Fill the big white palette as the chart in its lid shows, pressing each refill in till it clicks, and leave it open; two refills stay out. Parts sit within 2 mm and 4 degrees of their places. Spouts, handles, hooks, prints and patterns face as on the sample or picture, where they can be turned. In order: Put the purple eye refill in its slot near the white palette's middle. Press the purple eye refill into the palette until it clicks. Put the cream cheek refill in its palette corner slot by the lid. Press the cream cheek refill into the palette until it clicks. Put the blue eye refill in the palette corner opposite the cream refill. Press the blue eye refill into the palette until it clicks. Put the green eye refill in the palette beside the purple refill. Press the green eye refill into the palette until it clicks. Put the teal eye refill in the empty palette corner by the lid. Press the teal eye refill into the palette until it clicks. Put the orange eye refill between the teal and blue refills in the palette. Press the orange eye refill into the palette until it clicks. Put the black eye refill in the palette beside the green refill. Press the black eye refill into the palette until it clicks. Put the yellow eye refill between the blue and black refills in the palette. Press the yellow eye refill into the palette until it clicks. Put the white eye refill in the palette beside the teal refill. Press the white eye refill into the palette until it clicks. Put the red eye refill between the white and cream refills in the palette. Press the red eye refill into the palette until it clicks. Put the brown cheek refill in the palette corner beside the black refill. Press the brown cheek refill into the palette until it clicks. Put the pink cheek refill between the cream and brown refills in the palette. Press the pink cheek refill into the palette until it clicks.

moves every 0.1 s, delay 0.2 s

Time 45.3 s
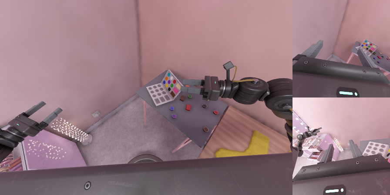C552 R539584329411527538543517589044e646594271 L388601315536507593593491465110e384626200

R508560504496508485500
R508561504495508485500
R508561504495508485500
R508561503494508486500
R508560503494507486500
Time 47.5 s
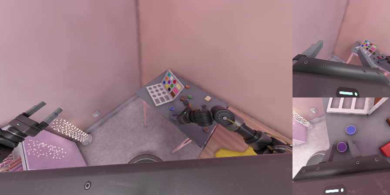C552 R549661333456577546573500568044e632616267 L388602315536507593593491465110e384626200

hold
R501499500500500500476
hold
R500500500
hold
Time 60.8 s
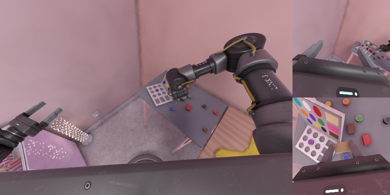C552 R553641361530581550586500449049e575547336 L388601315536507593593491465110e384626200

R490513511502520498500e450500499
R490514512502520498500e453506497
R491515513502520498500e460515496
R492515513502520498500e467525496
R493516512501518498500
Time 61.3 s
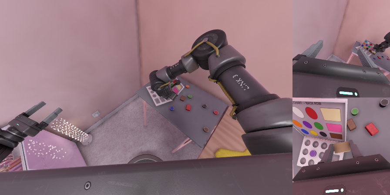C552 R547647368549578539562500422049e550549335 L388601315536507593593491465110e384626200

R495514510501515498500
R496511508501511499500
R498507505501507499500
R499504503501504500500
hold
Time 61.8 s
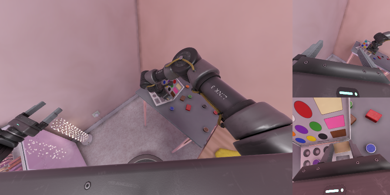C552 R544654373560576526540500408049e540560333 L388601315536507593593491465110e384626200

hold
hold
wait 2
R501505500
R502509501500500499500
R501510501
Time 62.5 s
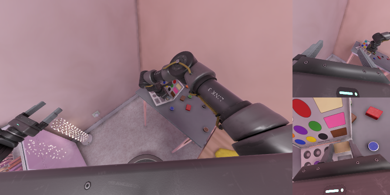C552 R544655373561576524536500407049e538562332 L388601315536507593593491465110e384626200

R500508501
R500507500
R500506499500500500510
R501504500500500500505
R500503500
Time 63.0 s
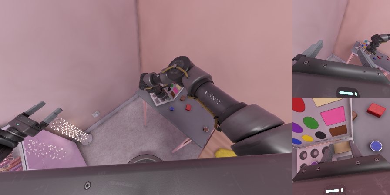C552 R545660374562575524536500407049e537567332 L388601315536507593593491465110e384626200

hold
hold
hold
R501500500
R501495500
R501490500
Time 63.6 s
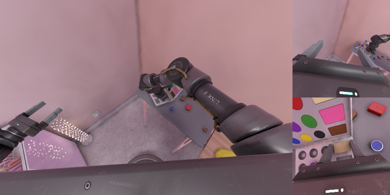C552 R545660374562575524536500407054e536567332 L388601315536507593593491465110e384626200

R500489501
R500492500500500500482
R500497500
R500500500
R500503500
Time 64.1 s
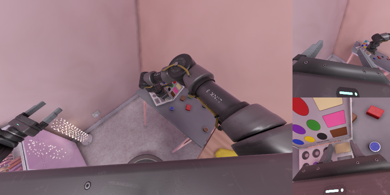C552 R545657374562575524536500407054e537564332 L388601315536507593593491465110e384626200

R500503500
R500504500
R501507500
R502515500
R502520500
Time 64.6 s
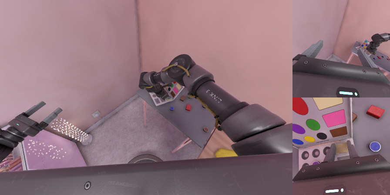C552 R545658374562575524536500407036e537566332 L388601315536507593593491465110e384626200

R502521500
R502521501
hold
hold
R501511501
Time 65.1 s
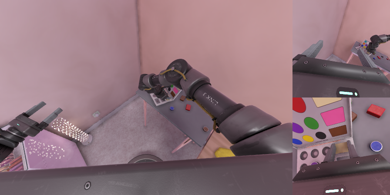C552 R545659375564573525536500407036e536569332 L388602315536506593593491465110e384626201

R500501500
R500494500498499503500
R500488499499497502508
R501483495500493501500e511476506
R501484490500489501500
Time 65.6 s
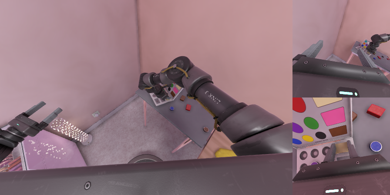C552 R545658373562575524537499407036e538564332 L388601315536507593593491465110e383626199

R503490488500485501500
R503497486500482500500
R503500485500480500500
R503501485500479500500
R503501485500480500500
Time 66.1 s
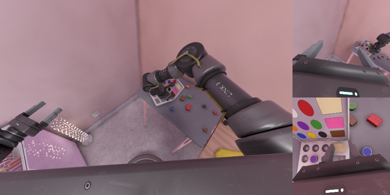C552 R545653368553575539559500419044e546554335 L388601315536507593593491465110e383626200

R503501484500480500500
R503500485500480500500
R503501485499480500500
R502501485499480500500e510494501
R503501485500480500500e513497501
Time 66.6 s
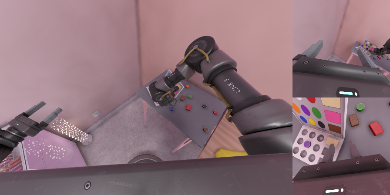C552 R547653360536575555584500446044e554550336 L388601315536507593593491465110e384626200

R502502484500480500500e524507502
R502504484500480500500e532513501
R502506487500483500500e535517502
R502507490500486500500e534516499
R501508492500490500500e531517498
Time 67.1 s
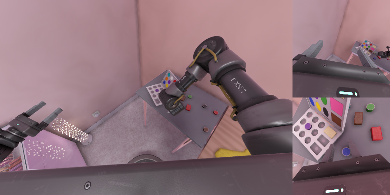C552 R548654352514576564598500479044e566553337 L388601315536507593593491465110e384626200

R501508495500493500500e525514497
Re515508499
R501502499
hold
hold
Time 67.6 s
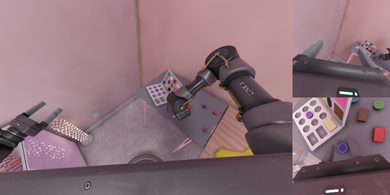C552 R548657350506576565600500492044e575559336 L388601315536507593593491465110e383626200

hold
hold
R500508500e510512499
R500514500e517522496
R501513500e517521496
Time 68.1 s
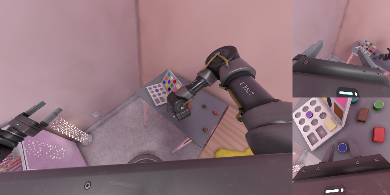C552 R548657350506576565600500492044e575559336 L388601315536507593593491465110e383626200

R500508500e512513498
hold
hold
R500500500
R501500500500500500476
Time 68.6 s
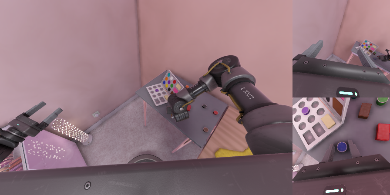C552 R548662350506576565600500492044e582567334 L388602315536507593593491465110e384626200

hold
hold
hold
hold
hold
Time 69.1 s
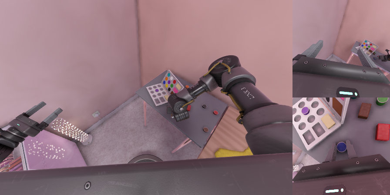C552 R548662350506576565600500492030e582567334 L388602315536507593593491465110e384626200

R500499500
R500495500
R499489502
R495483506
R489479513
R481480524
